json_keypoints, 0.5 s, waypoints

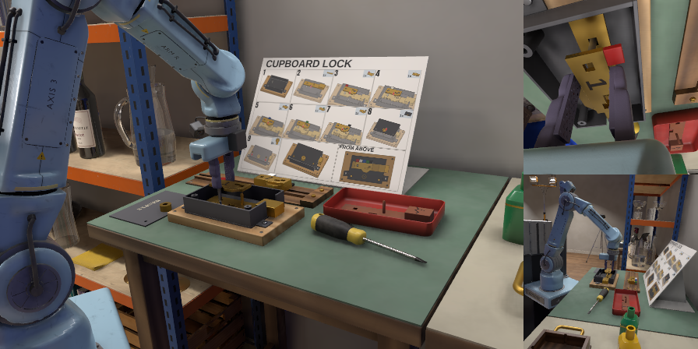R 436 155 76, 0 0 -100, 88 48 0, 29. Base. Camera 124 -684 375, 40 86 -32, 90 -44 -7
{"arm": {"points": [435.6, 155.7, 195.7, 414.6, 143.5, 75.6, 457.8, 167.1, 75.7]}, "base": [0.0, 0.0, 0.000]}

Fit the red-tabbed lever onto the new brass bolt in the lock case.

{"arm": {"points": [435.5, 155.7, 176.2, 426.8, 150.6, 56.2, 445.3, 160.1, 56.2]}, "base": [0.1, 0.0, 0.000]}
